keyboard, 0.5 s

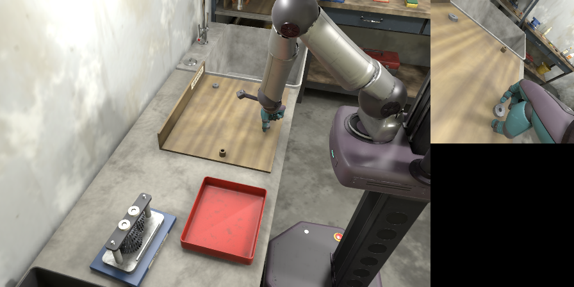R 206 813 986, 0 100 0, 36 0 93, 24, tips 15 19 124, 15 73 125, 6 44 74, -10 40 66, -21 39 60. Base. Camera 1697, 1 68 73, 100 -1 0

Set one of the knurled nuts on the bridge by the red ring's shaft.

> x9 thumb 0 8 0 index 0 -6 0
